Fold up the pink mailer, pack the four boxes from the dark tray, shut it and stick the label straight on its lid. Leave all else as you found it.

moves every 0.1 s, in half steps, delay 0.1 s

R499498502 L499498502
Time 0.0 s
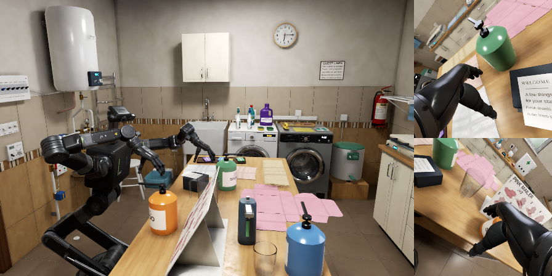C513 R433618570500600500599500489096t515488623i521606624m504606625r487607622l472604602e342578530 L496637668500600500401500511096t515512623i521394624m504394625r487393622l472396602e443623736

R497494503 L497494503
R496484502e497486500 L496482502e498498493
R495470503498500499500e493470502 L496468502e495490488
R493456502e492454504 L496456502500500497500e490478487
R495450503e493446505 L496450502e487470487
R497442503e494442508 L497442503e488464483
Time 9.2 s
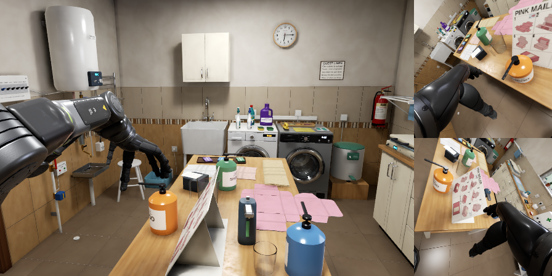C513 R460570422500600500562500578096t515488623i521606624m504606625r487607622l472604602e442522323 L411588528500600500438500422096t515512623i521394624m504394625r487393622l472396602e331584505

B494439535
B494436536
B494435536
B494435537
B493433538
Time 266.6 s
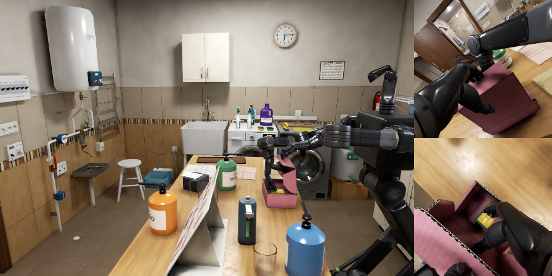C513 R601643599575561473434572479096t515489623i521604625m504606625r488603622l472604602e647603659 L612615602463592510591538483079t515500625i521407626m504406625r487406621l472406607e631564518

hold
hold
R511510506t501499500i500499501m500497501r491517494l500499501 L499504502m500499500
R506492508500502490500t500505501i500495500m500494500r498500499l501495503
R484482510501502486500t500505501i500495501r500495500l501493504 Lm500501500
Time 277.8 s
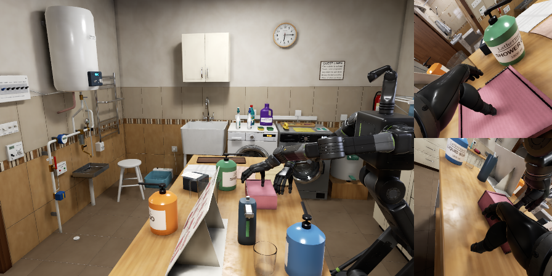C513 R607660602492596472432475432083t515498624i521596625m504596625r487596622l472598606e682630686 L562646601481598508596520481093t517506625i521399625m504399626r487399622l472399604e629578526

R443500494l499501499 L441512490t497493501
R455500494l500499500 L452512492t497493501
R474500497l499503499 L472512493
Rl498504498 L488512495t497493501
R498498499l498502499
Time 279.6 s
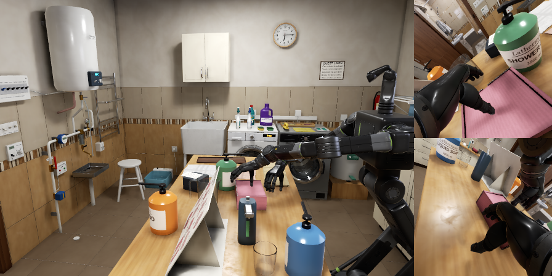C513 R596656605492596472431474432083t515498624i521596625m504596625r487596622l472596607e676626684 L548641598480598508596521482089t512503625i521399625m504399626r487399622l472399604e629577530

R486404564513498506500 L521408468500504503500t503504499
R475402559518498507500 L531416459500508500500
R478404555515500507500 L543422447500512500500t501502500
R488404550509500505500 L554420441500516500500
R502404545504502501500 L565424437499518502500e538450404
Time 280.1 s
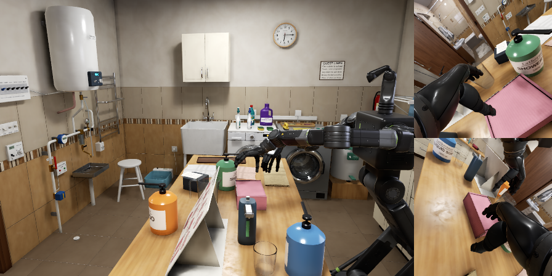C513 R593633621487598483433478429083t515498624i521596625m504596625r487596622l472596607e672614694 L554619590478597509595523477093t515507624i521399625m504399626r487399622l472399604e631563515

R513404541502504501500 L572426435499520502500e545454405
R520402542500508500500 L577430434499520502500e552460405
R525402539499510502500 L577434434500520500500
R529402537499514502500 L577436434500522500500
R535400536499516502500 L577438431498522499500
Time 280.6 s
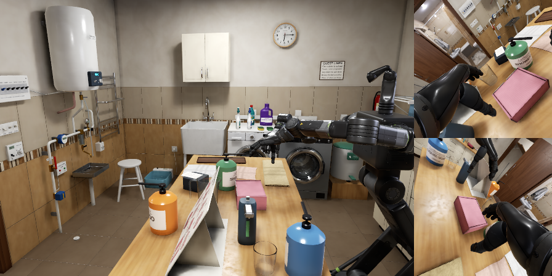C513 R595612632485598485431479431083t515498624i521596625m504596625r487596622l472596607e672603701 L569603576478597511590525463094t515508624i521399625m504399626r487399622l472399604e643553491

R539398535499516502500 L579438433498522499500
R540398536499516502500 L579440433500522500500
R540396536499518502500 L579440433499522502500e580500428
R542396534499520502500 L577440434499522502500e579506435
R541400531497518503500 L570444441500520500500e572508448
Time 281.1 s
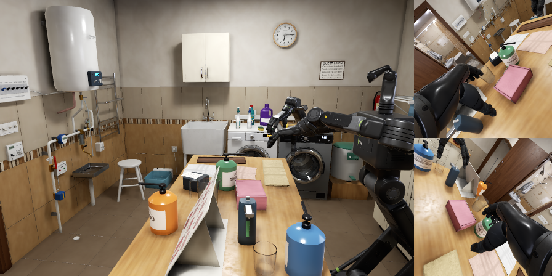C513 R604585642480597486422476443083t515498624i521596625m504596625r487596622l472596607e674592708 L590587558479597515580526446094t515508624i521399625m504399626r487399622l472399604e661552470

R537410530499516502500 L559452450500516500500
R523444519 L534470471500510500500
R511476509500504500500 L515488489
R500498503
L499498502
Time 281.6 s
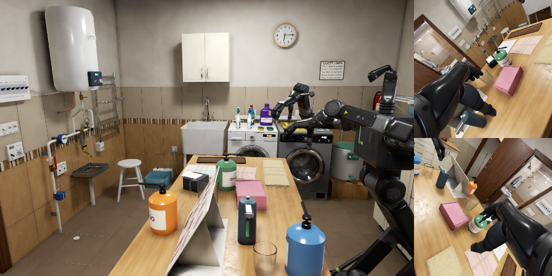C513 R612567647478597487416474452083t515498624i521596625m504596625r487596622l472596607e674582710 L602578548479596517573527438094t515508624i521399625m504399626r487399622l472399604e673554462

hold
hold
hold
L506496499
R504498501 L508496499
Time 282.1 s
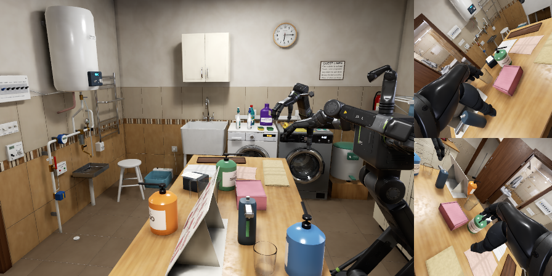C513 R611567647478597487416474452083t515498624i521596625m504596625r487596622l472596607e674582710 L601578548480597517574526438094t515508624i521399625m504399626r487399622l472399604e673554462

hold
hold
hold
hold
B499503499
B499506498
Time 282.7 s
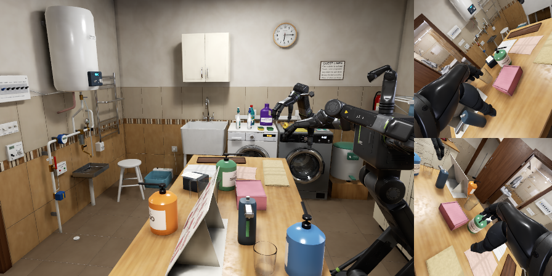C513 R611567647478597487416474452083t515498624i521596625m504596625r487596622l472596607e674582710 L602577548480597517574526438094t515508624i521399625m504399626r487399622l472399604e674554462

B498510496
B497514495
B496518493
L502498494 B495522492
B494525490
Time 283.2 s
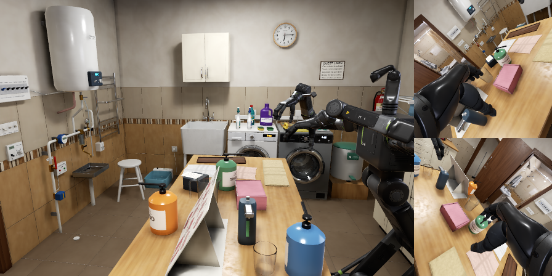C513 R613567643477597487415474454083t515498624i521596625m504596625r487596622l472596607e677582705 L602577543480597517572526436094t515508624i521399625m504399626r487399622l472399604e672554456

B494529489
B493533488
B493535487
B492539485
B491543483
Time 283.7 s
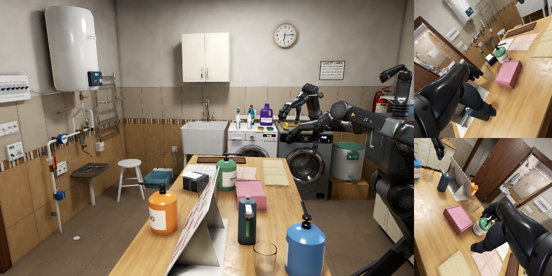C513 R617567632477597488413474457083t515498624i521596625m504596625r487596622l472596607e684582690 L602577532481597518570526433094t515508624i521399625m504399626r487399622l472399604e669554442

B490546483
B490548482
B490551481
L501498498 B489554479
B488557478
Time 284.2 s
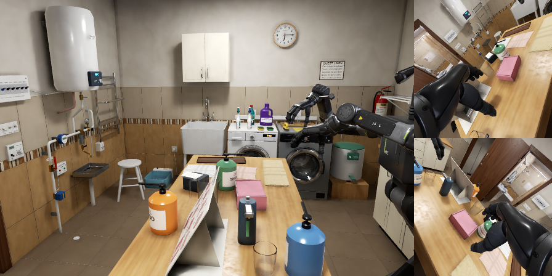C513 R624567611476597490411474464083t515498624i521596625m504596625r487596622l472596607e693582667 L601577513482597519565526428094t515508624i521399625m504399626r487399622l472399604e662554421

B488558478
B488561477
B487563476
B487565475
B487566475
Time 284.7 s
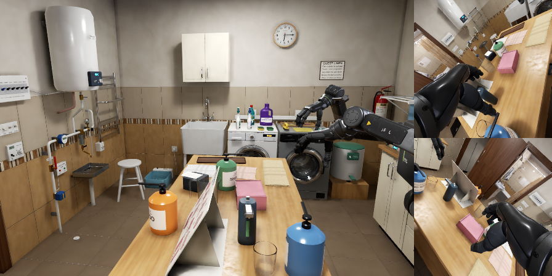C513 R629567586475597492408474471083t515498624i521596625m504596625r487596622l472596607e703582637 L598577491484597521558526423094t515508624i521399625m504399626r487399622l472399604e651554394

B486568475
B486568475
B486569474
B486571473
B486571473
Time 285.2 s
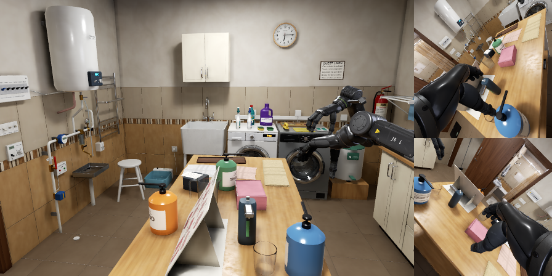C513 R632567560475597494406474479083t515498624i521596625m504596625r487596622l472596607e710582601 L593577468486597522552526418094t515508624i521399625m504399626r487399622l472399604e636554364

B486572473
B486571473
B486571473
B486570473
B486571473
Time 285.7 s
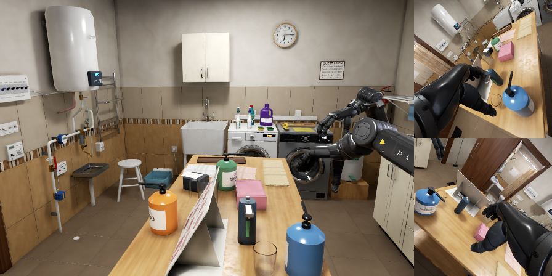C513 R632567527474597497404474490083t515498624i521596625m504596625r487596622l472596607e715582563 L584577440488597524542526413094t515508624i521399625m504399626r487399622l472399604e617554335

B486568474
B486568475
B487566476
B487566475
B487564475
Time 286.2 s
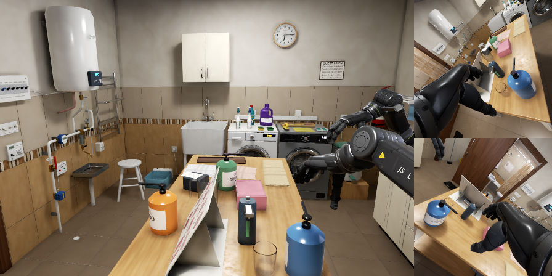C513 R630567499474597500403474499083t515498624i521596625m504596625r487596622l472596607e716582526 L573577416491597524534526410094t515508624i521399625m504399626r487399622l472399604e596554309

B488561477
B488560478
B488558478
B489555479
B489553480
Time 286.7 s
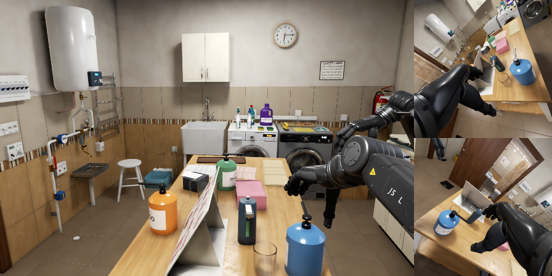C513 R626567476474597502404474507083t515498624i521596625m504596625r487596622l472596607e713582494 L563577398493596525527526407094t515508624i521399625m504399626r487399622l472399604e575554287

B490550481
B490546482
B491543484
B492540485
B492537486
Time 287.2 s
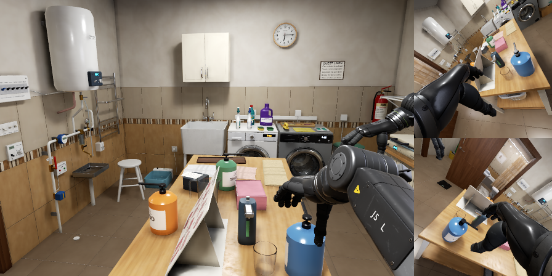C513 R620567454474597504404474514083t515498624i521596625m504596625r487596622l472596607e709582468 L552577381495596526520526406094t515508624i521399625m504399626r487399622l472399604e557554271

B492534487
B493530489
B495528489
B495523491
B496520492
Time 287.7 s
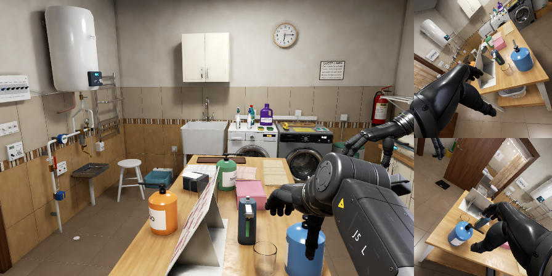C513 R617567442475597505405474518083t515498624i521596625m504596625r487596622l472596607e706582450 L545577372496596526515526405094t515508624i521399625m504399626r487399622l472399604e544554261

B497515494
B498512496
B498508497
hold
R503498500 B500502499
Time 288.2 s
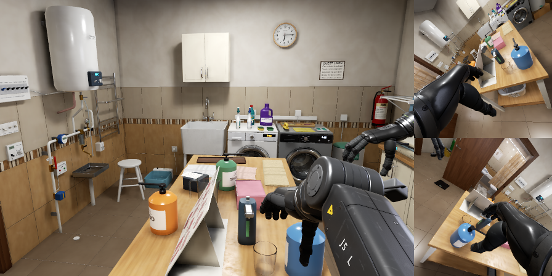C513 R615567437475597505405474520083t515498624i521596625m504596625r487596622l472596607e704582443 L542577369496597526514526404094t515508624i521399625m504399626r487399622l472399604e538554257

B501503499
B503506498
B506509496
B508513494
B509516493
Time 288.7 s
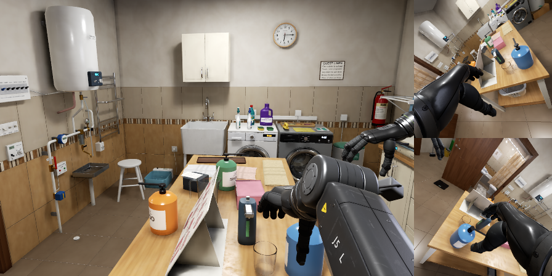C513 R613567437475597506406474521083t515498624i521596625m504596625r487596622l472596607e702582441 L540577369496597526513526404094t515508624i521399625m504399626r487399622l472399604e535554257

B510520492
B512522491
B514525489
B516527488
B518531487
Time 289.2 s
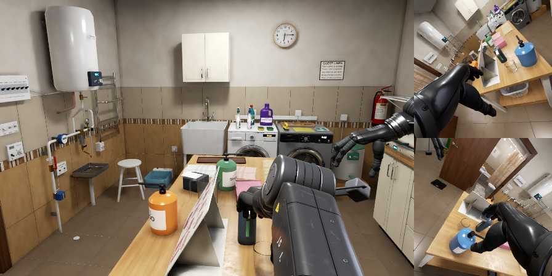C513 R604567435475597506406474524083t515498624i521596625m504596625r487596622l472596607e694582437 L528577370497597526510526404094t515508624i521399625m504399626r487399622l472399604e521554258

B519534486
B521536484
B522539483
B524542482
B525544481
